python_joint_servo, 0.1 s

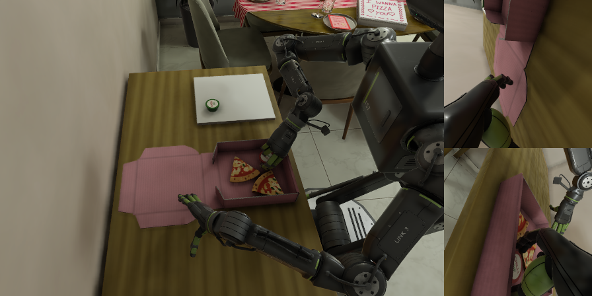R joints 64 36 -93 134 19 -72 25, 371 -27 830, 46 -17 -87, 35 94 0, 68, tips 15 5 124, 24 88 126, 7 88 125, -10 40 66, -21 39 60. L joints 46 40 -43 81 68 -50 -77, 635 232 831, 65 16 -74, -13 99 10, 96, tips 15 36 106, 25 -126 110, 4 -130 109, -13 -131 105, -30 -124 85. Torso joints 372. Base. Camera 554 612 1683, -2 -62 -78, -100 2 1
right.servo_j([1.109, 0.628, -1.627, 2.342, 0.338, -1.249, 0.438])
right.gripper.move(0.068)
right.move_thumb(0.015, 0.005, 0.124)
right.move_index(0.024, 0.088, 0.126)
right.move_middle(0.007, 0.088, 0.125)
right.move_ring(-0.010, 0.040, 0.066)
right.move_little(-0.021, 0.039, 0.060)
left.servo_j([0.810, 0.698, -0.752, 1.420, 1.192, -0.876, -1.349])
left.gripper.move(0.096)
left.move_thumb(0.015, 0.036, 0.106)
left.move_index(0.025, -0.126, 0.110)
left.move_middle(0.004, -0.130, 0.109)
left.move_ring(-0.013, -0.131, 0.105)
left.move_little(-0.030, -0.124, 0.085)
torso.move(0.372)
base.move(0.000, 0.000, 0.000)

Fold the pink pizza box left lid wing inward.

right.servo_j([1.214, 0.655, -1.603, 2.393, 0.501, -1.209, 0.402])
right.move_thumb(0.015, 0.006, 0.124)
right.move_index(0.024, 0.089, 0.126)
right.move_middle(0.006, 0.088, 0.125)
right.move_ring(-0.010, 0.040, 0.065)
right.move_little(-0.021, 0.039, 0.059)
left.servo_j([0.877, 0.659, -0.772, 1.462, 1.168, -0.983, -1.227])
left.move_thumb(0.015, 0.036, 0.107)
left.move_index(0.022, -0.129, 0.108)
left.move_middle(0.004, -0.131, 0.108)
left.move_ring(-0.013, -0.130, 0.105)
left.move_little(-0.031, -0.125, 0.083)
